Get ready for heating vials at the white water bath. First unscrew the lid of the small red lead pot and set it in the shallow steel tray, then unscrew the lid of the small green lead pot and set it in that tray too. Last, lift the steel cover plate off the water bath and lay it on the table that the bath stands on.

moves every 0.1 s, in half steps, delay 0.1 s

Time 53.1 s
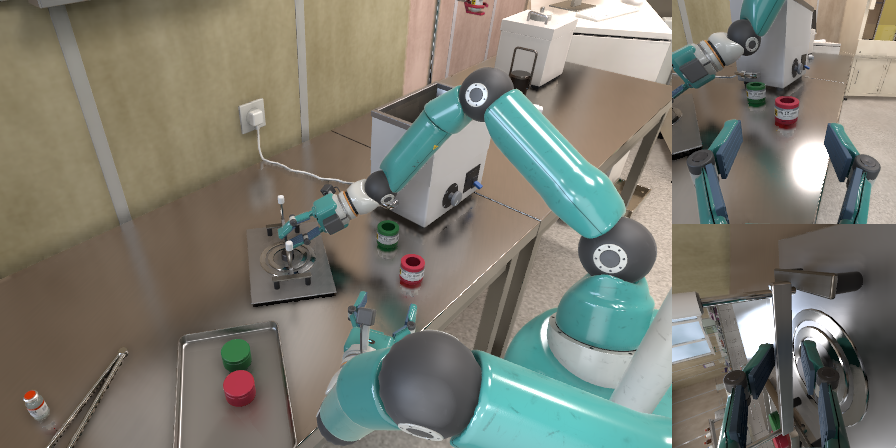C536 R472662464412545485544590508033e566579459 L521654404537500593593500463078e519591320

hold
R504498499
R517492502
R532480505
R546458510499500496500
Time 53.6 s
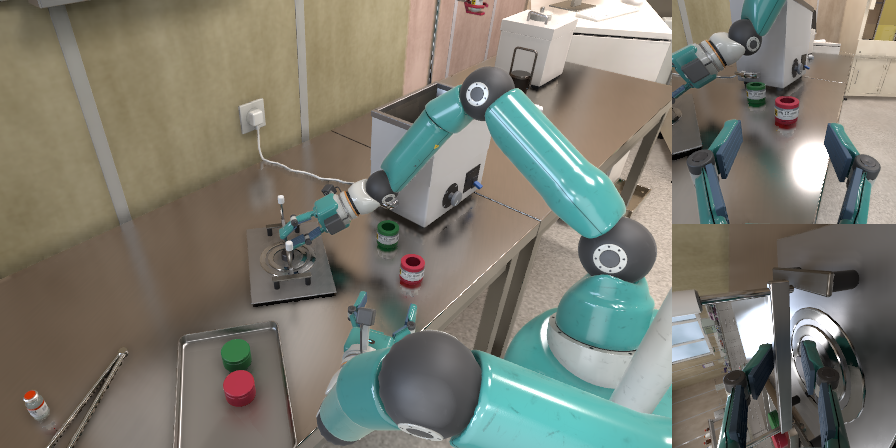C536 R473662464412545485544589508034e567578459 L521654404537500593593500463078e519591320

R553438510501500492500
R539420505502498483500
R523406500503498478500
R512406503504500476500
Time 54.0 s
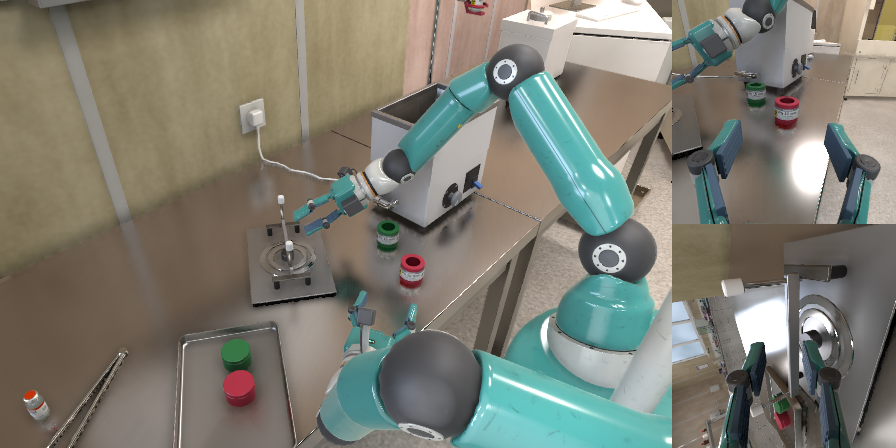C536 R483650466415551485550586509036e577567456 L521654404537500593593500463078e519591320

R510414503506500478500
R508430504504500482500
R508450504502502486500
R506470501501500492500
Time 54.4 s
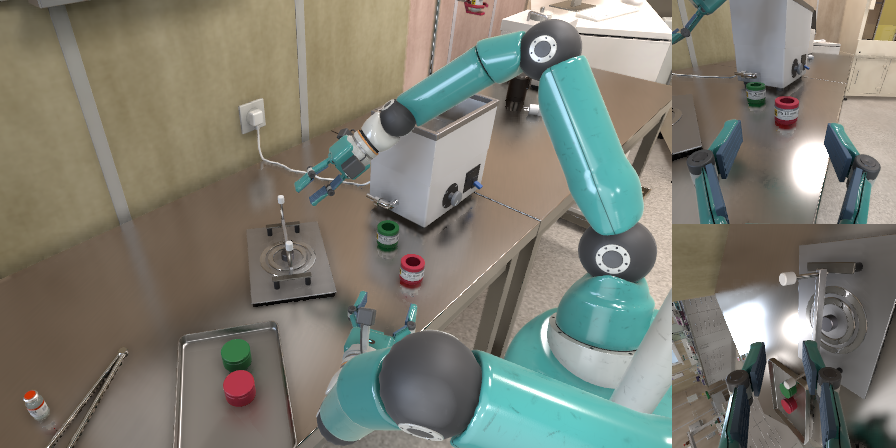C536 R485632466424564487563577511036e585557448 L521654404537499593593500463078e519591320

R503488500500500497500
hold
R502498499
hold
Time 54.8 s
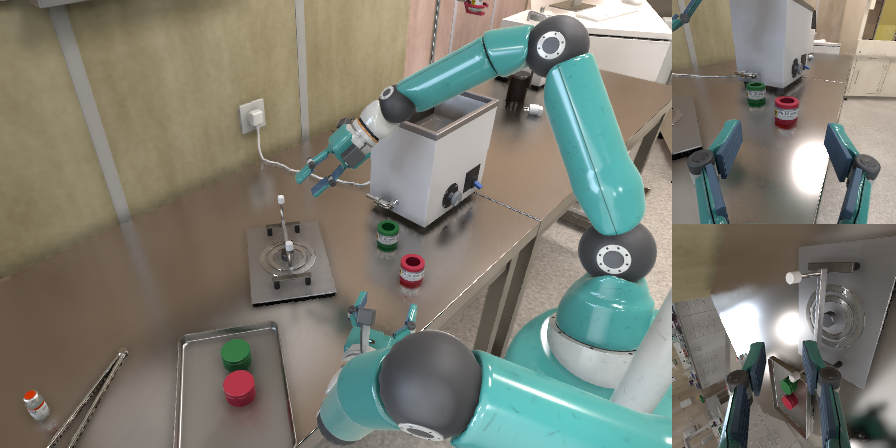C536 R486629467427567487566574511036e586555447 L521654404537500593593500463078e519591320

hold
hold
hold
hold
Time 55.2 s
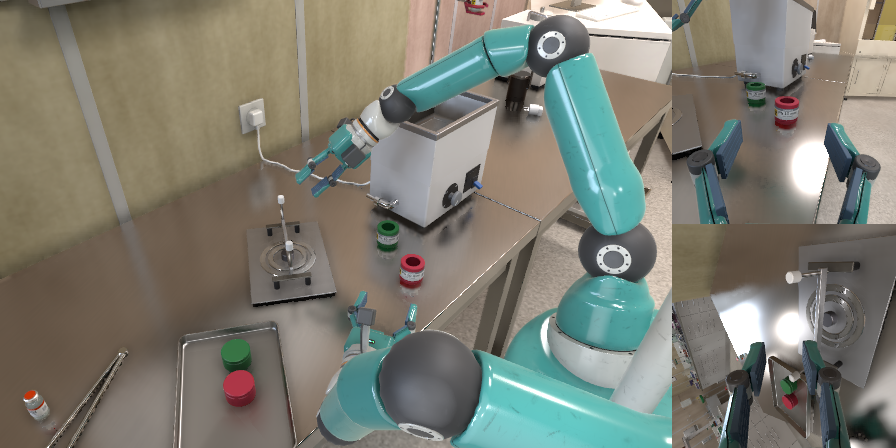C536 R486629466427567487566574511036e586555447 L521654404537500593593500463078e519591320

hold
hold
hold
hold
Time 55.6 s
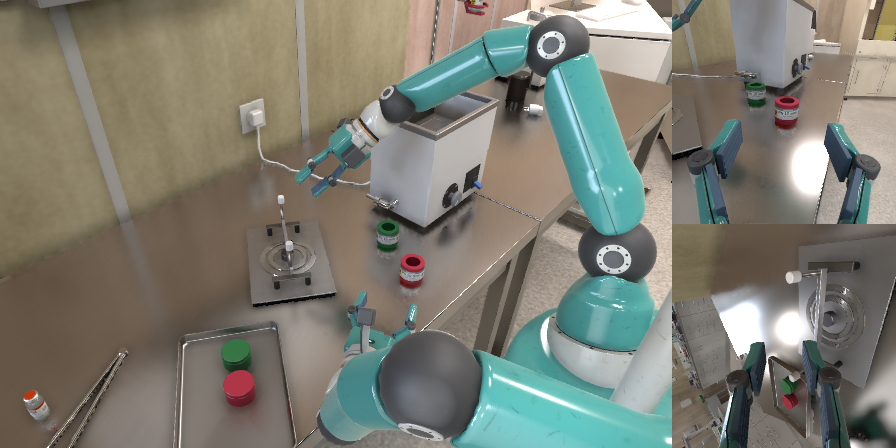C536 R486629466427567487566574511036e586555447 L521654404537500593593500463078e519591320

done
